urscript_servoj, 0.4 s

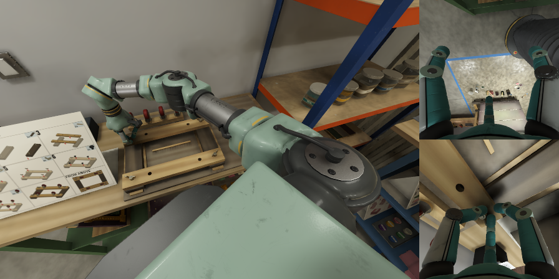R joints 82 9 -91 52 -125 100 100, 622 -75 75, 0 1 -100, -4 100 1, 13, tips 0 -12 144, 16 9 146, -9 10 144. L joints -11 121 12 122 -89 88 -81, 345 397 282, 0 0 -100, 0 -100 0, 142, tips 0 82 147, 71 -41 147, -71 -41 147. Torso joints 434. Base. Head -42 52. Camera 74 -46 603, 45 -42 -79, -68 -74 0
servoj([1.4263, 0.1593, -1.5854, 0.8995, -2.1865, 1.7444, 1.7434]) # right
rq_move(231) # right
set_thumb([0.000, -0.012, 0.144]) # right
set_index([0.016, 0.009, 0.146]) # right
set_middle([-0.009, 0.010, 0.144]) # right
servoj([-0.2001, 2.1185, 0.2140, 2.1258, -1.5581, 1.5279, -1.4146]) # left
rq_move(0) # left
set_thumb([0.000, 0.082, 0.147]) # left
set_index([0.071, -0.041, 0.147]) # left
set_middle([-0.071, -0.041, 0.147]) # left
set_torso([0.434])
set_base([0.000, 0.000, 0.0000])
set_head([-0.7410, 0.9081])

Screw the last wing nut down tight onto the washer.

servoj([1.4394, 0.1787, -1.5911, 0.9326, -2.1910, 1.7633, 1.7642]) # right
rq_move(155) # right
set_thumb([0.000, -0.027, 0.147]) # right
set_index([0.023, 0.013, 0.146]) # right
set_middle([-0.058, 0.005, 0.146]) # right
servoj([-0.2088, 2.1230, 0.2200, 2.1224, -1.5552, 1.5255, -1.4134]) # left
set_base([0.000, 0.000, 0.0001])
